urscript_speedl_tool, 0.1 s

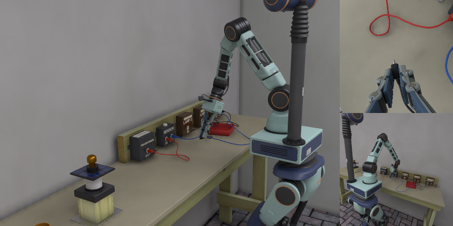R 153 611 1870, -35 90 -27, -61 0 79, 13. Base. Camera 704, -1 26 97, 100 3 0

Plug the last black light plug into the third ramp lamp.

speedl(in_tool([-0.048, 0.114, -0.075, -0.31, 0.01, 0.62]), a=5)
rq_move(255)
set_base([0.000, 0.000, 0.00])
